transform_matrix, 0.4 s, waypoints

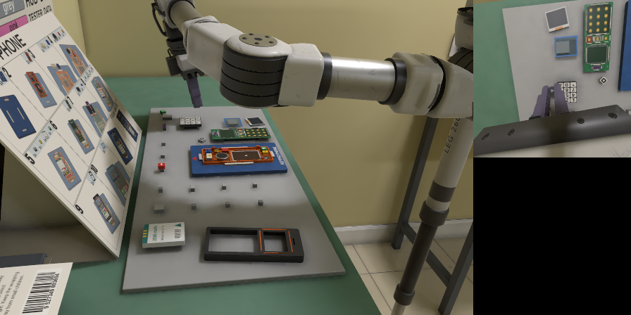R 669 -359 62, -20 -3 -98, -16 99 0, 10. Camera 702 520 381, -13 -87 -47, -99 14 3
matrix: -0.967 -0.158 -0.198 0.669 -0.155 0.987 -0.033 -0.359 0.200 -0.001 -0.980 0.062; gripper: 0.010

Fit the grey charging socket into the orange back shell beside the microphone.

matrix: -0.759 -0.630 -0.162 0.621 -0.616 0.777 -0.132 -0.277 0.209 0.000 -0.978 0.064; gripper: 0.007
